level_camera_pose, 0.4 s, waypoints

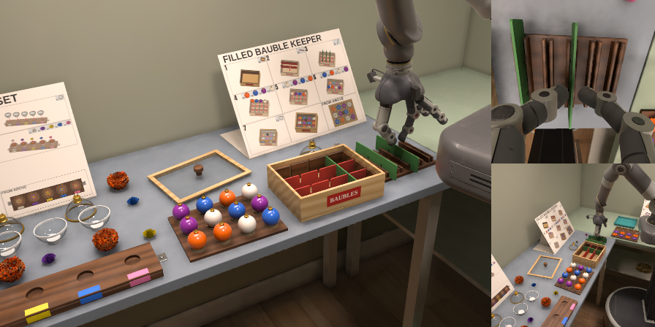R 352 570 1110, 8 100 4, 89 -9 45, 10, tips 0 -18 176, 30 125 157, 0 16 179, -30 124 157. Base. Camera 1455, -3 49 87, 100 7 0
R588643527508600504589491545010t500500500i500500500m500500500r500500500 B500500500

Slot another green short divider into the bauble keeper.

R588649528508600504589491544010m500499500
